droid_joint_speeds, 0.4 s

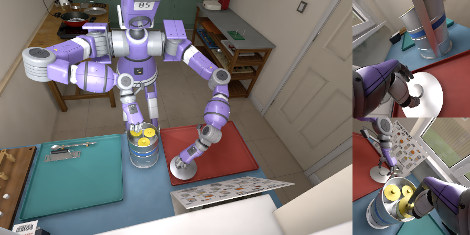R joints 131 36 -110 131 51 -72 84, 448 -49 212, 3 -10 -99, 95 32 0, 2, tips 16 34 124, 17 57 126, 6 45 63, -10 43 56. L joints 99 43 -95 70 117 -46 -61, 571 173 56, 0 0 -100, -32 95 0, 51, tips 15 -14 124, 24 -80 125, 6 -80 125, -10 -40 67. Torso joints 413. Base. Camera 990 -51 879, -65 22 -73, 22 97 10

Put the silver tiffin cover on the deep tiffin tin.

[-0.13, -0.02, -0.06, -0.04, -0.17, 0.02, 0.05, 1.00, 0.000, 0.000, 0.000, 0.000, 0.000, 0.000, 0.000, 0.000, 0.000, 0.000, 0.000, 0.000, -0.11, -0.07, 0.05, -0.14, 0.02, 0.02, -0.11, 0.62, 0.000, -0.012, 0.000, 0.000, 0.011, 0.000, 0.000, 0.016, 0.000, 0.000, 0.000, 0.000, 0.000, 0.000, 0.000, 0.000]
